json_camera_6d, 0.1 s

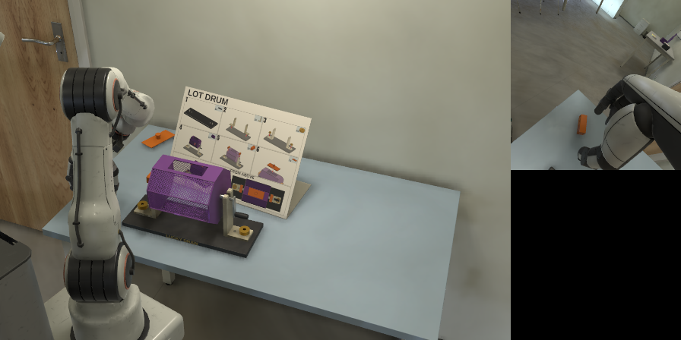R -451 59 1671, -1 85 53, -99 -6 9, 49, tips 21 18 176, 22 115 178, 9 62 105, -14 57 94, -31 56 85. Base. Camera 1116, 1 -82 -58
{"arm": {"position": [-0.451, 0.059, 1.671], "rotation": [-0.108, 0.526, -0.844, -0.994, -0.064, 0.087], "gripper": 0.049, "thumb": [0.021, 0.018, 0.176], "index": [0.022, 0.115, 0.178], "middle": [0.009, 0.062, 0.105], "ring": [-0.014, 0.057, 0.094], "little": [-0.031, 0.056, 0.085]}, "base": [0.000, 0.000, 0.000]}

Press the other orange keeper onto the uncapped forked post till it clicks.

{"arm": {"position": [-0.479, 0.077, 1.683], "rotation": [0.133, 0.443, -0.887, -0.991, 0.072, -0.113], "gripper": 0.049, "thumb": [0.022, 0.018, 0.176], "index": [0.022, 0.115, 0.178], "middle": [0.009, 0.062, 0.105], "ring": [-0.014, 0.057, 0.093], "little": [-0.030, 0.056, 0.085]}, "base": [0.000, 0.000, 0.000]}
